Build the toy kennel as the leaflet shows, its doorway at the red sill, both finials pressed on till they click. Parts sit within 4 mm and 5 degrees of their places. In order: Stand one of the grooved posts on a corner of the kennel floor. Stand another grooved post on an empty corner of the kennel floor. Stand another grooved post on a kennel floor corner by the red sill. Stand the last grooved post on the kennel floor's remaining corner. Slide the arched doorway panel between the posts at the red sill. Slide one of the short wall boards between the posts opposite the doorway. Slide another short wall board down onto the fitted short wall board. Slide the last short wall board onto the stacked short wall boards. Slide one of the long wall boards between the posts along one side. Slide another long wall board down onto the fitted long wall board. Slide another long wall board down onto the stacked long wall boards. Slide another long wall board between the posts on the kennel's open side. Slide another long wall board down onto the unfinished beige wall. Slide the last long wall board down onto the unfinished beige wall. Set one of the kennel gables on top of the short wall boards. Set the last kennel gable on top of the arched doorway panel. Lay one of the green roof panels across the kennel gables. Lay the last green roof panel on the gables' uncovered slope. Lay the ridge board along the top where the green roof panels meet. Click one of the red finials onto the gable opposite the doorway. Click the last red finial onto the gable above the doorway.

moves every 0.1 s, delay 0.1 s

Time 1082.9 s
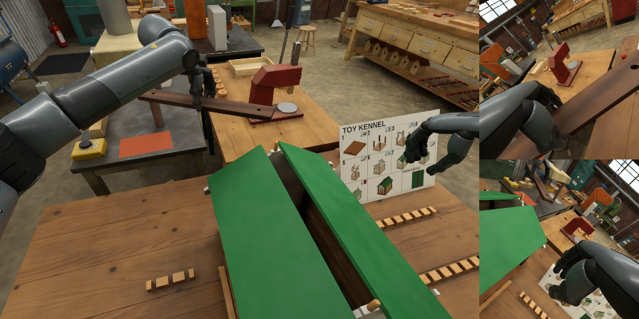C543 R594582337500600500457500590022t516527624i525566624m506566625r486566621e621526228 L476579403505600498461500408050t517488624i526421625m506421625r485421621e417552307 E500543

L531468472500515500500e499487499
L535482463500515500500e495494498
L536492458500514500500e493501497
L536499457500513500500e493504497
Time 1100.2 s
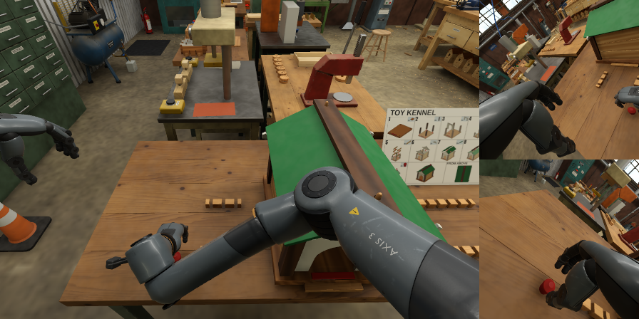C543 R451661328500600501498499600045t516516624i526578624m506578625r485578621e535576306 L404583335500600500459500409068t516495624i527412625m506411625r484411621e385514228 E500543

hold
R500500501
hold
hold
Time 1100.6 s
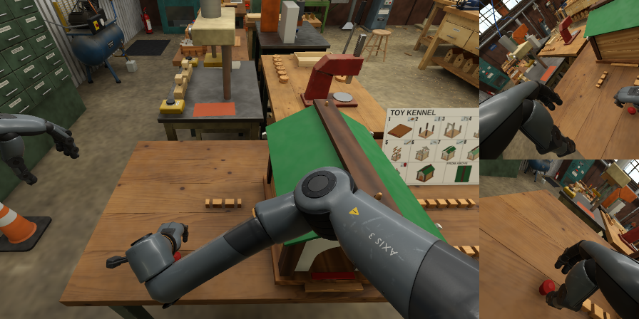C543 R451661328500600501498499600045t516516624i526578624m506578625r485578621e535576306 L404583335500600500459500409068t516495624i527412625m506411625r484411621e385514228 E500543

hold
R501508499
R502516499
R501518499
R500516500e496506496
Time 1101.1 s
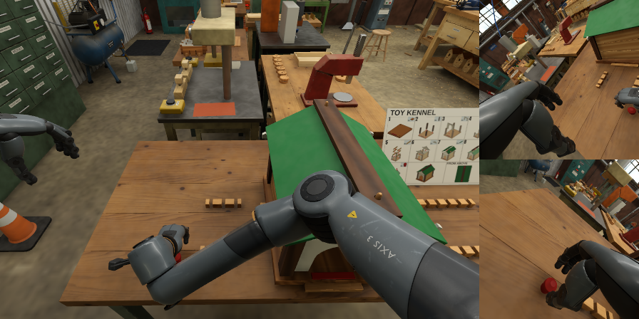C543 R452665328501600501498499600045t516516624i526578624m506578625r485578621e534579305 L404583335500600500459500409068t516495624i527412625m506411625r484411621e385514228 E500543

R500514500
R501510500
R501506499
hold
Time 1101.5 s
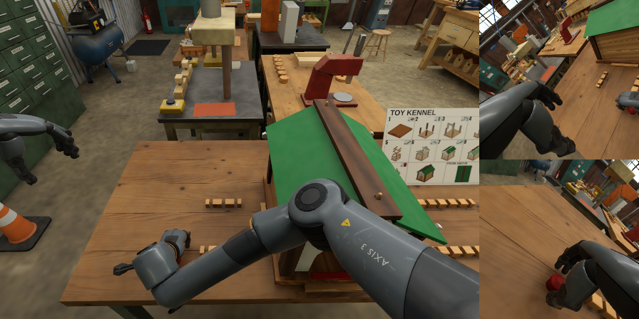C543 R452671328501600501498499600045t516516624i526578624m506578625r485578621e533581303 L404583335500600500459500409068t516495624i527412625m506411625r484411621e385514228 E500543

R500500500
hold
Rt500505500i500498500m500497500r500497500
Rt500507500i500496500m500495500r500495500
Ri500496500m500495500r500495500
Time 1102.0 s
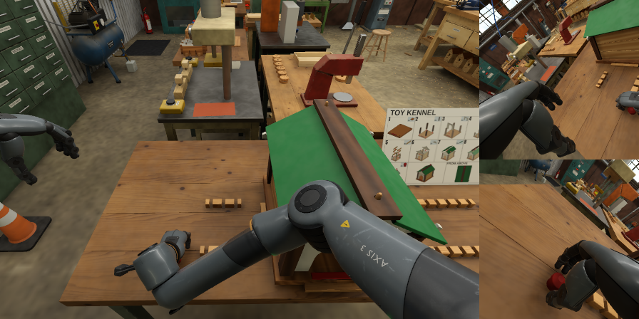C543 R452671328500600501498499600042t516518624i526577624m506576625r485576621e533581303 L404583335500600500459500409068t516495624i527412625m506411625r484411621e385514228 E500543

Rt500505500i500496500m500495500r500494500
Rt500504500i500496500m500495500r501494500
Rt500504500i500496500m500495500r500494500
Rt500505500i500496500m500495500r501494500
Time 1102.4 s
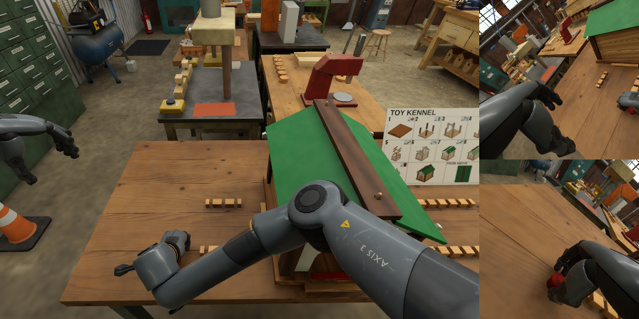C543 R452671328500600501498499600030t516525624i526571624m506570625r485569621e533581303 L404583335500600500459500409068t516495624i527412625m506411625r484411621e385514228 E500543

Rt500505500i500496500m500495500r501494500
Rt500499500i500496500m500499500r501494500
Ri500496500m500500499r501494500
Rt500503499i500501500m500498499r500499500
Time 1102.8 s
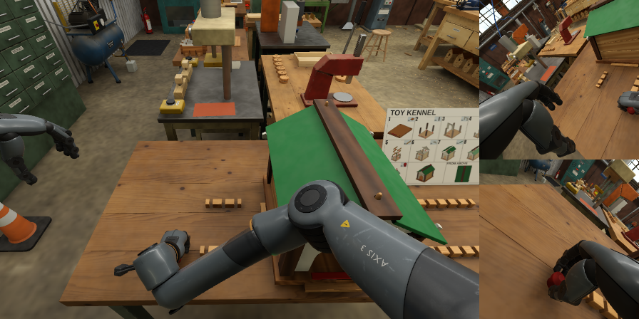C543 R452671328500600501498499600025t516526624i525567625m506567625r486561621e533581303 L404583335500600500459500409068t516495624i527412625m506411625r484411621e385514228 E500543

Rt502521494i499493498m500494498
Rt504533488i499486495m500490497
Rt504533487i499483494m500489496
Rt504531488m500488496
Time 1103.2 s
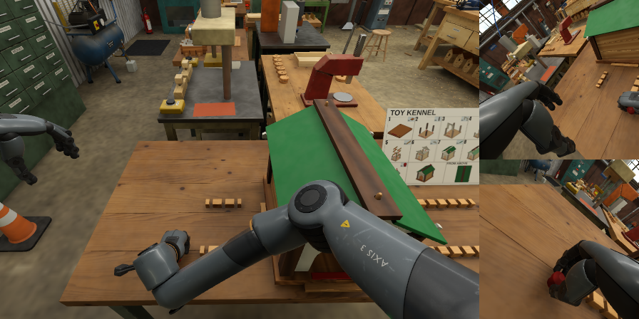C543 R452671328500600501498499600021t516530623i525567624m506567625r486561621e533581303 L404583335500600500459500409068t516495624i527412625m506411625r484411621e385514228 E500543

Rt504530488
Rm500487495
hold
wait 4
R500498500
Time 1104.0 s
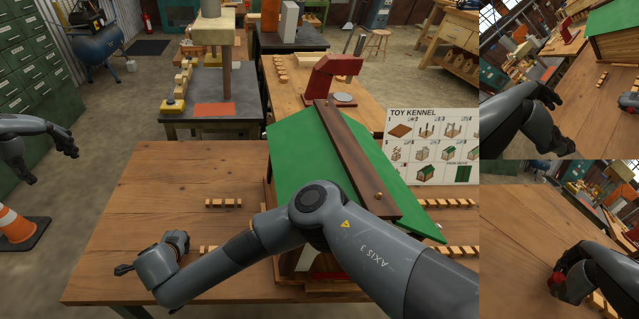C543 R452671328500600501498499600020t516530623i525567624m506567625r486561621e533581303 L404583335500600500459500409068t516495624i527412625m506411625r484411621e385514228 E500543

R500488500
R501475501
R504462502e511476512
R507452505
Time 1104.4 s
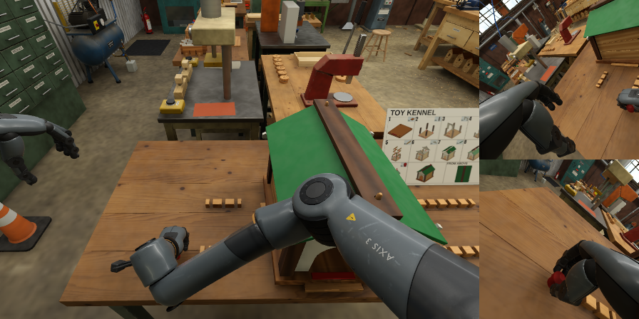C543 R452661328500600501498499600020t516530623i525567624m506567625r486561621e536575306 L404583335500600500459500409068t516495624i527412625m506411625r484411621e385514228 E500543

R511448507t506532487i499482494m500486495
R513447509t506535484i498480493m500485494e521472511
R514447510t507539481i498477491m500483493e522470509
R514446510t507540480e522470507
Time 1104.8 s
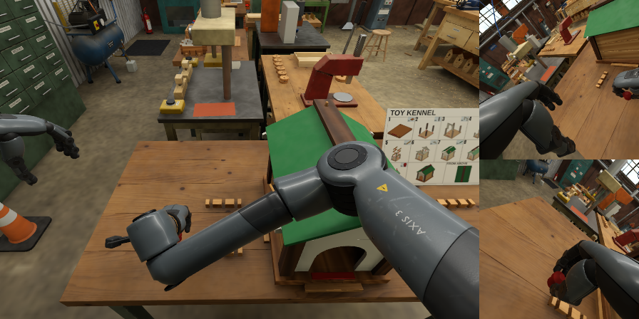C543 R457639332500600501498499600020t516531623i525567624m506567625r486561621e545563311 L404583335500600500459500409068t516495624i527412625m506411625r484411621e385514228 E500543

R514447509e522471505
R514447509e519471504
R514446509e520471502
R514446509e520474500
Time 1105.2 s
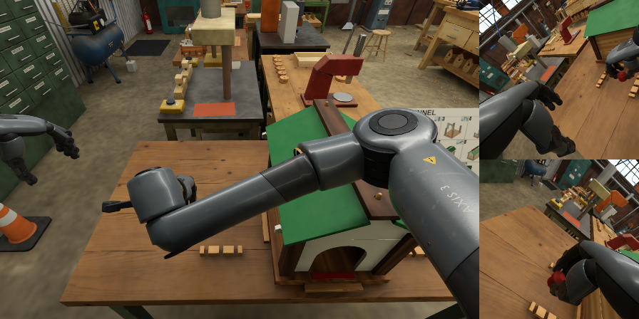C543 R464615336500600501499499600020t516531623i525567624m506567625r486561621e555550313 L404583335500600500459500409068t516495624i527412625m506411625r484411621e385514228 E500543

R514446510e518473498
R515448509e517473496
R514447509
R515447510
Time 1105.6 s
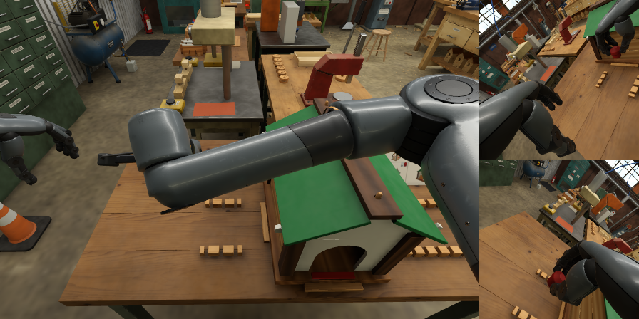C543 R470592340500600501499499600020t516531623i525567624m506567625r486561621e562539311 L404582335500600500459500409068t516495624i527412625m506411625r484411621e385514227 E500543

R518450512
R523453516
R531462521e526484491
R538471526e531488489
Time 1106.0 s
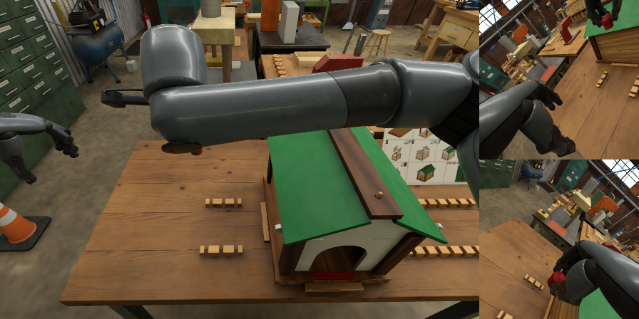C543 R480572347500600500499500600020t516531623i525567624m506567625r486561621e572532308 L404583335500600500459500409068t516495624i527412625m506411625r484411621e385514228 E500543

R543483529
R546493530
R547497531
R547499532
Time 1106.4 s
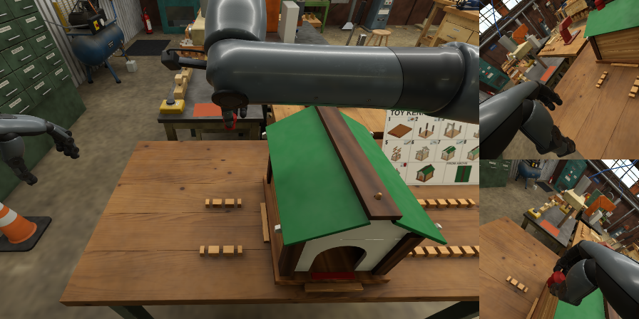C543 R499567360500600500499500600020t516531623i525567624m506567625r486561621e585532303 L404583335500600500459500409068t516495624i527412625m506411625r484411621e385514228 E500543

R546501531e526503486
R546501531t507539481m500482492
R546500531
R546499531
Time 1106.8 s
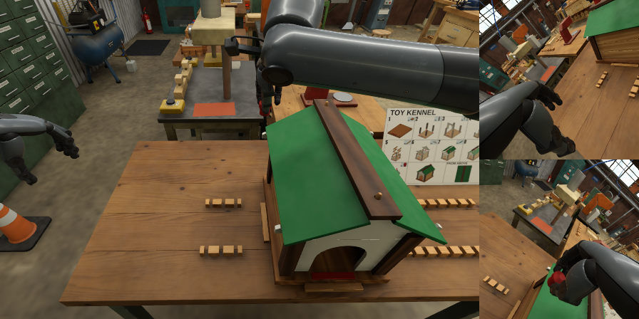C543 R519568374500600500499500600020t516531623i525567624m506567625r486561621e595534298 L404583335500600500459500409068t516495624i527412625m506411625r484411621e385514228 E500543

R546500531
R546500531e511502492
R547500531e509501493
R547500530e506501495
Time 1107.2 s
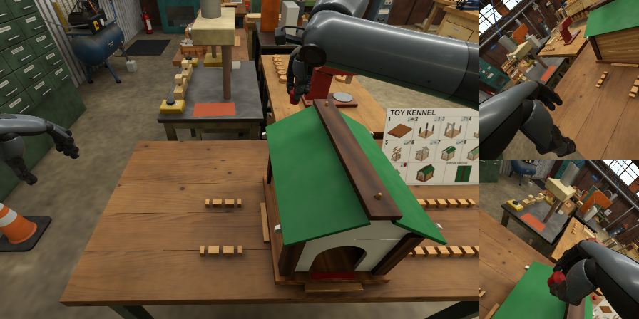C543 R539568387501600500499500600020t516531623i525567624m506567625r486561621e600535295 L404583335500600500459500409068t516495624i527412625m506411625r484411621e385514228 E500543

R546500530
R545500530
R539505527
R532511522
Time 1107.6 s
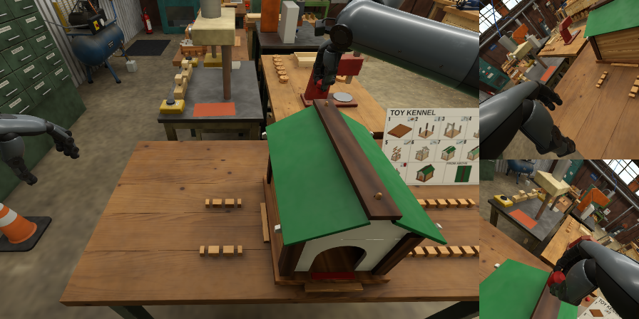C543 R559569400501600500499500600020t516531623i525567624m506567625r486561621e600537295 L404583335500600500459500409068t516495624i527412625m506411625r484411621e385514228 E500543

R519516513
R507519504
R501512500
hold
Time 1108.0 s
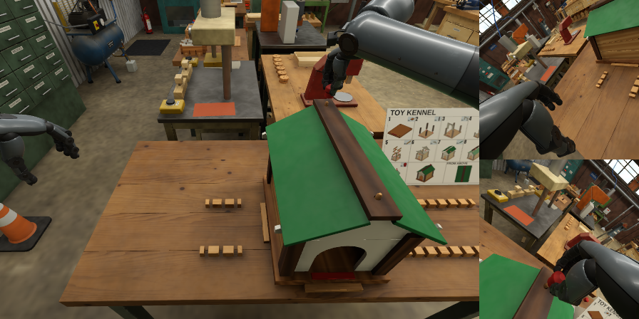C543 R564575403501600500499500600020t516531623i525567624m506567625r486561621e600540296 L404583335500600500459500409068t516495624i527412625m506411625r484411621e385514228 E500543

hold
R499500500
hold
hold
R500500499501500500500
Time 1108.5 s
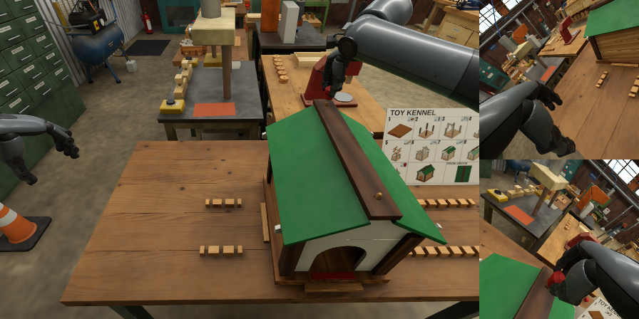C543 R564575403501600500499500600020t516531623i525567624m506567625r486561621e600540296 L404583335500600500459500409068t516495624i527412625m506411625r484411621e385514228 E500543

R499500499502500500500
R499501499503500499500
R500501499
R500502498502500499500
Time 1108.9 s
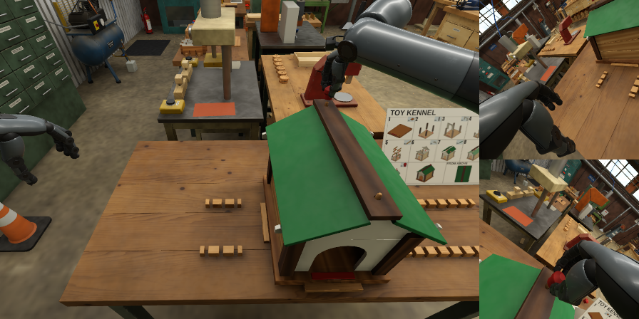C543 R563576403502600503499497600020t516531623i525567624m506567625r486561621e601541295 L404583335500600500459500409068t516495624i527412625m506411625r484411621e385514228 E500543

R500501499503500500500
R499502499502500500500
R499501499502500499500
R500502499502500499500t508538481m500481491
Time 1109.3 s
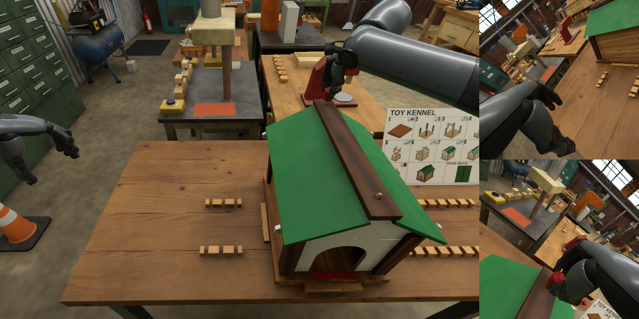C543 R563576403502600506499494600020t516531623i525567624m506567625r486561621e602541294 L404583335500600500459500409068t516495624i527412625m506411625r484411621e385514228 E500543

R500503499502500499500
R500504499
R500504499
R500503500t505536483i498478491m500483492
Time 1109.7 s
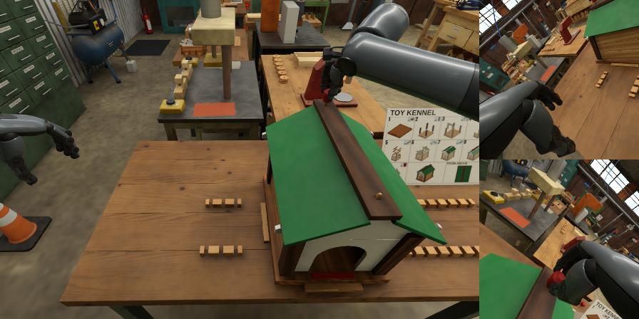C543 R563578402504600509499491600020t518530623i525567624m506567624r486561621e603542293 L404583335500600500459500409068t516495624i527412625m506411625r484411621e385514228 E500543

R500503500t504529489i499482494m500485494
R500503500t504527490i499483495m500486494
R500503500
hold
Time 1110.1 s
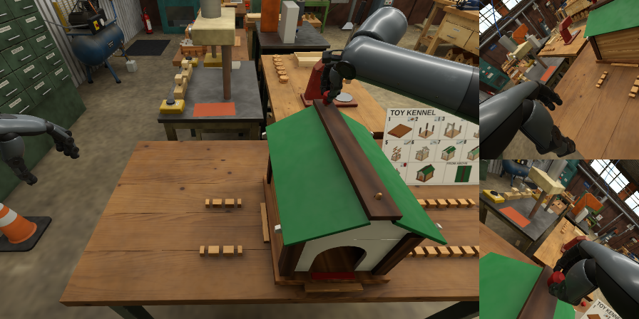C543 R563579402504600509499491600020t518530624i525566624m506566624r486561621e603542293 L404583335500600500459500409068t516495624i527412625m506411625r484411621e385514228 E500543

hold
hold
hold
hold
R499500499
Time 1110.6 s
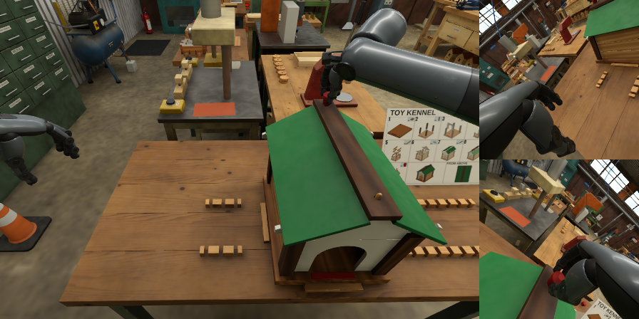C543 R563580402504600509499492600020t518529624i525566624m506566624r486561621e603542293 L404583335500600500459500409068t516495624i527412625m506411625r484411621e385514228 E500543

hold
Rt503529489
hold
hold
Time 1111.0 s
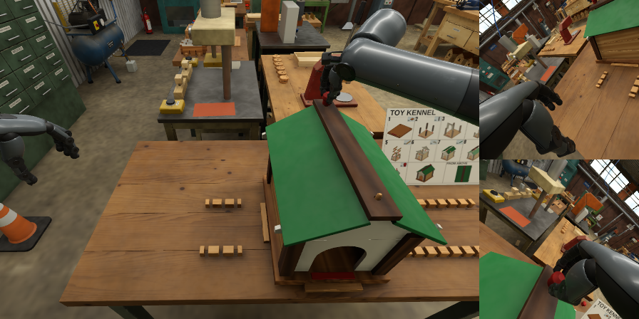C543 R563580402504600509499491600020t517529624i525566624m506566624r486561621e603543293 L404583335500600500459500409068t516495624i527412625m506411625r484411621e385514228 E500543

R499502499
R500505499
R500509499
R499512500e501501499
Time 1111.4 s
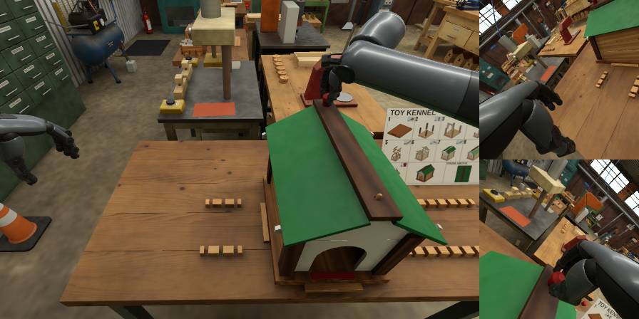C543 R563581402504600509499491600020t517529624i525566624m506566624r486561621e604543293 L404583335500600500459500409068t516495624i527412625m506411625r484411621e385514228 E500543

R499516500t504530488i499483494
R500521500t504534485i498481492m500485493
R500525501t505540480i498479492m500487496
R500528502t506540479i498477491m500485495
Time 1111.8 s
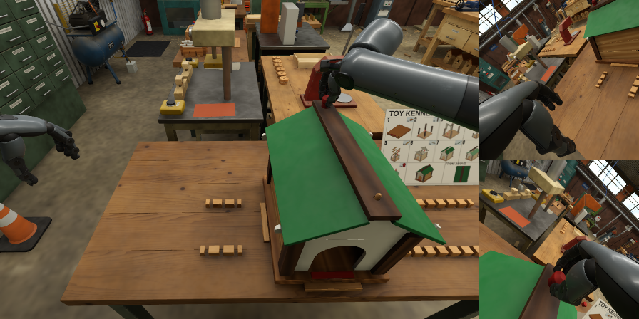C542 R563582403504599511499489599020t516532622i525568624m506569624r486561621e604544294 L404583336500600501459501409068t516495624i527412625m506411625r484411621e385514229 E500543

R500529502t506539480
R500530502
hold
R501528503496499500500
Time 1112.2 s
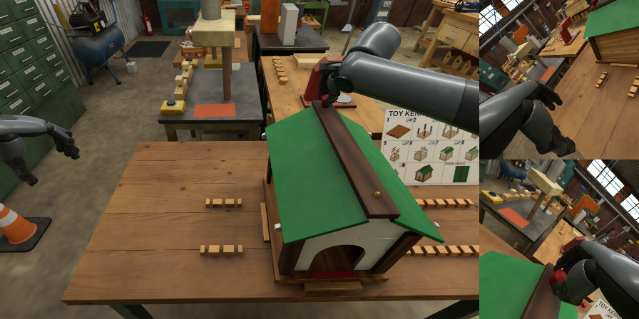C542 R563583404504599512499488599020t514534622i526569624m506571625r486561621e605544295 L404583336500600501459501409068t516495624i527412625m506411625r484411621e385514230 E500543

R501522502
R501515502
R501510503
R501506502
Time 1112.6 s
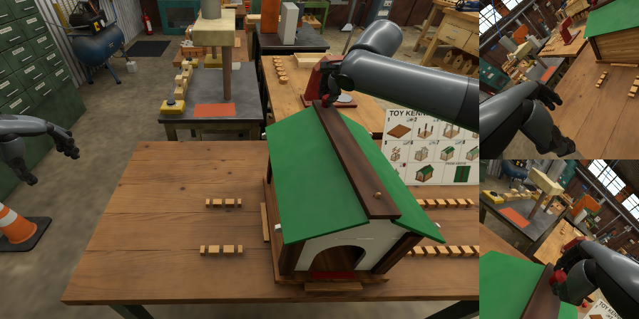C542 R563582403503599511499489599020t514534622i526569624m506571625r486561621e604544293 L404583336500600501459501409068t516495624i527412625m506411625r484411621e385514229 E500543

R501505501
hold
hold
R501503500 L501500501
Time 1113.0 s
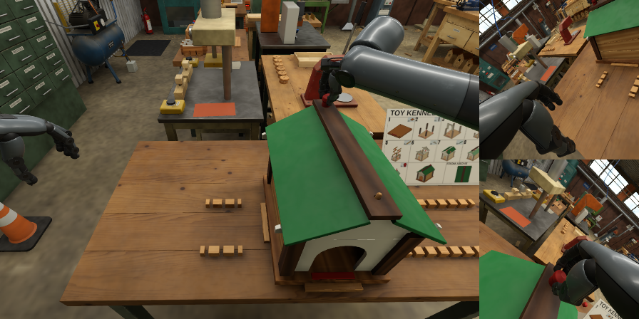C543 R563582402503599510498490600020t514534622i525569624m506571625r486561621e604543293 L404583335500600500459500409068t516495624i527412625m506411625r484411621e385514228 E500543

R501500499
R501498499
R501497500
hold
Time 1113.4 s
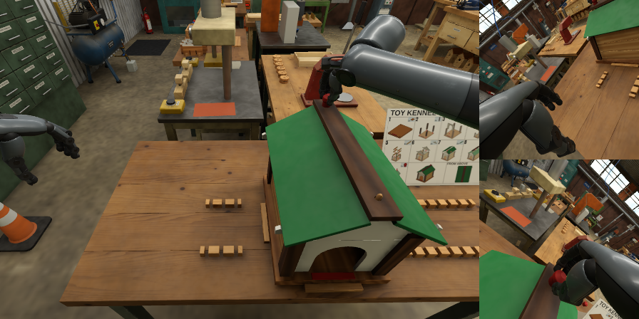C543 R563582402503600509498491600020t514534622i525568624m506571625r486561621e604543292 L404583335500600500459500409068t516495624i527412625m506411625r484411621e385514227 E500543

hold
R501499499t506529487i498481494m500486496
R501500499t502510497i499493499m500495499
R501501499t500499500i500501500m500501500
Rt500499500i500501500r500502500
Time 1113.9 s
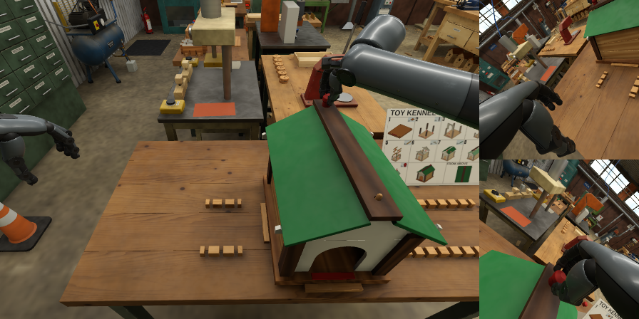C543 R563582402503600509498491600022t514532622i526570625m506572626r486561621e604543292 L404583335500600500459500409068t516495624i527412625m506411625r484411621e385514228 E500543

Rt500499500i500502500m500502500r500503500
R500501500t500498500i500502500m500502500r500503500 L500500500
Rt500493500i500505500m500505500r499507500
Rt501486501i501510500m500508499r499511500
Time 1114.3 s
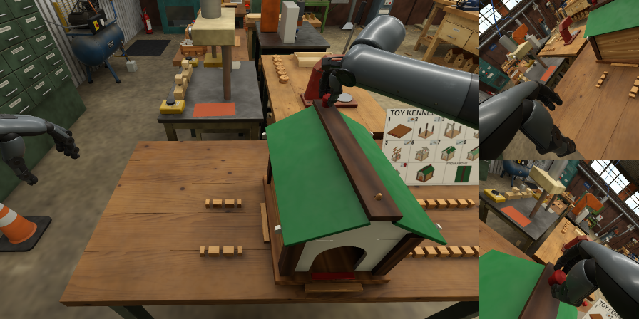C543 R563582402503600509498491600029t514529622i526573625m506575626r486566621e604543292 L404583335500600500459500409068t516495624i527412625m506411625r484411621e385514228 E500543

Rt502488501i501508500m500505499r499511500
Ri500502500m500500499r499508500
Ri500498500m500497500 E502501
Rt501499500i500496500m500497500 E519504
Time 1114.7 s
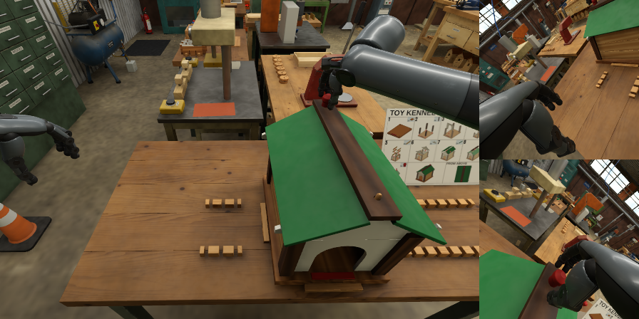C543 R563582402503600509498491600045t516517623i526579625m506579625r485577621e604543292 L404583336500600500459500409068t516495624i527412625m506411625r484411621e385514228 E500543

E548510
Ri500499500 E579516
E596519
E591518
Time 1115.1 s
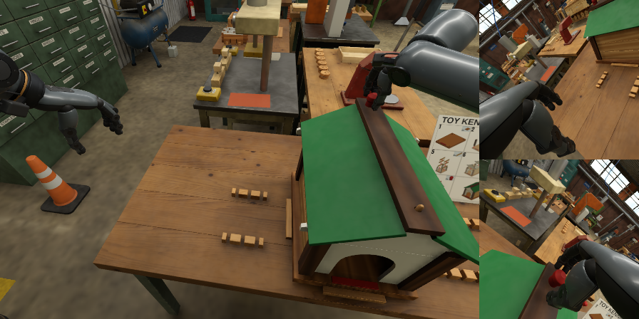C546 R606581379506600508525491596044t517517623i526577625m506577625r485577621e617542263 L435582358500600500436500423068t516495624i527412625m506411625r484411621e389513259 E515546

E566513
hold
hold
hold
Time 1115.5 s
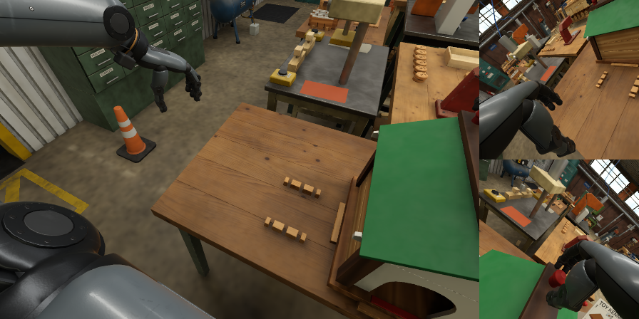C548 R637580352507600506546491588044t517517623i526577625m506577625r485577621e621541236 L465581369500600500420500439068t516495624i527412625m506411625r484411621e398512284 E528549

hold
hold
hold
R499489499 L498487499
R498478497 L496473498
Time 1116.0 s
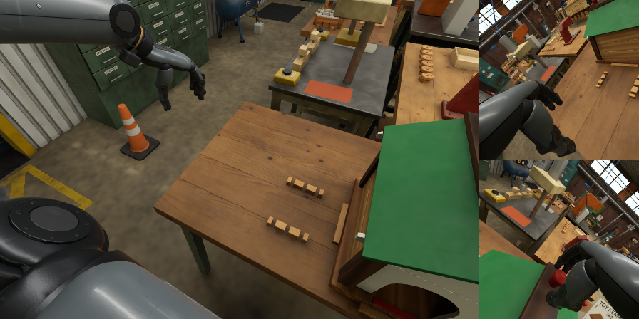C548 R637579351507600506546491588044t517517623i526577625m506577625r485577621e621541235 L466579369500600500420500440068t516495624i527412625m506411625r484411621e398511283 E529549

R498472486500498500500e501485488 L493459496
R498475473499496500500 L492451495
R498484459499493501500 L492445495
R498494451499492502500 L492444496
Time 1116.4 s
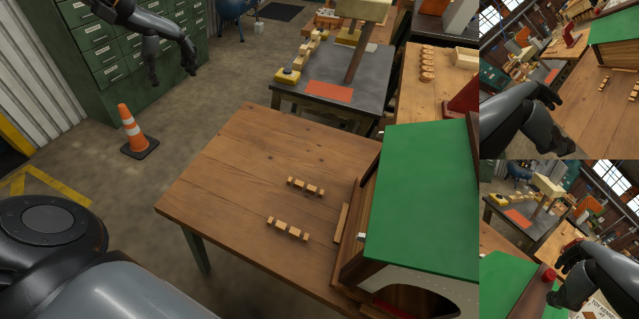C548 R637568341507600506541492591044t517517623i526577625m506577625r485578621e623535225 L463559368500600500420501440068t516495624i527412625m506411625r484411621e397510278 E529549

R499500447498491502500 L492446496e499499498
R498501447498491501500 L492446496e500499502
R497500447498491501500 L491446497e500502507
R497501447497491502500 L491447497e500505513
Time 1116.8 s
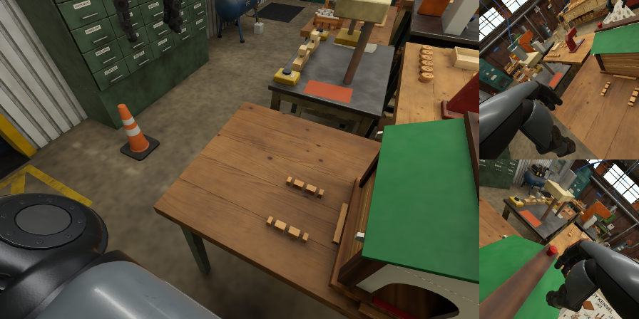C548 R636568319505600505529494595044t517517623i526577625m506577625r485578621e622531203 L459535367500600500420500440068t516495624i527412625m506411625r484411621e397511279 E529549

R497500447498491502500 L491446497e500507519
R498500448498491502500 L490447496e501509524
R498501448498491502500 L481454493
R498504449498491502500 L470465489
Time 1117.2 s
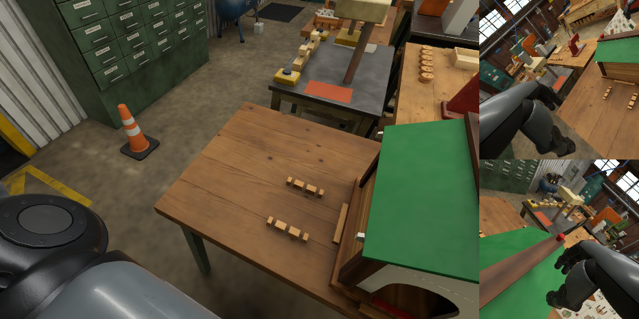C548 R635569296502600503516497599044t517517623i526577625m506577625r485578621e613526182 L454513364500600500420500440068t516495624i527412625m506411625r484411621e397514287 E529549

R498513454498492501500 L459479483
R498523462498493501500 L452492479
R499527477498495501500 L449501478e491502467
R500524491 L450507479e488512475
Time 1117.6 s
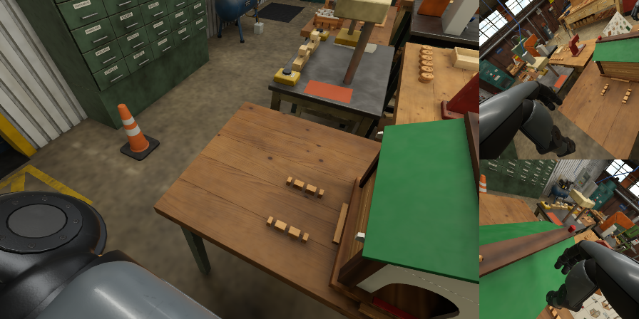C548 R634577281501600501506499600044t517517623i526577625m506577625r485578621e605523172 L434508357501600501420501440068t516495624i527412625m506411625r484411621e395513276 E529549

R500515500 L456519484e487518477
L462528488e488521478
L471528490e490520484
L480521491e493516489
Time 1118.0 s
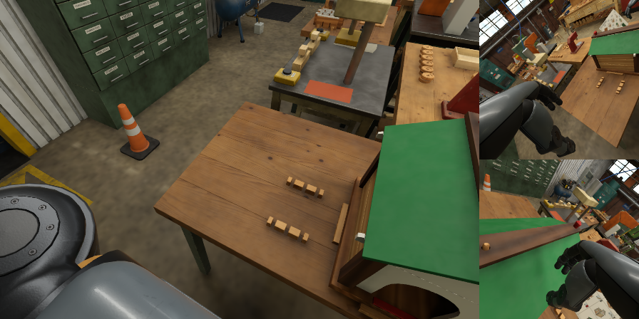C548 R634580280501600500506500600044t517517623i526577625m506577625r485578621e605523171 L418518350501600501420501440068t516495624i527412625m506411625r484411621e390521266 E529549

R501499498 L491511495
hold
R502501500
R501501501 L501500501
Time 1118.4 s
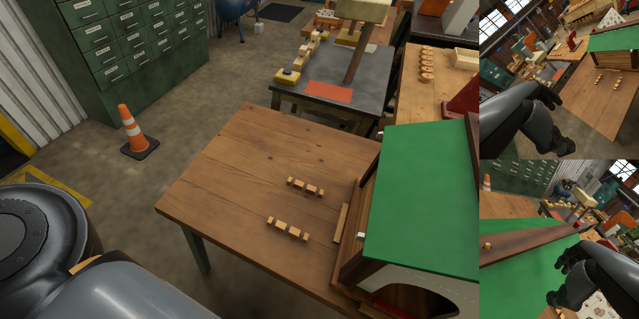C548 R634580280501600500506500600044t517517623i526577625m506577625r485578621e605523171 L415521349500600500420500440068t516495624i527412625m506411625r484411621e389523265 E529549

L499500500
hold
R499499500 L498500499
L498499499
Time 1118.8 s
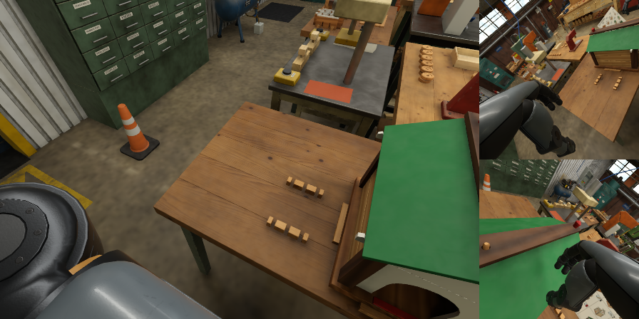C548 R634580280501600500506500600044t517517623i526577625m506577625r485578621e605523171 L415521349500600500420500440068t516495624i527412625m506411625r484411621e389523265 E529549

hold
hold
hold
hold
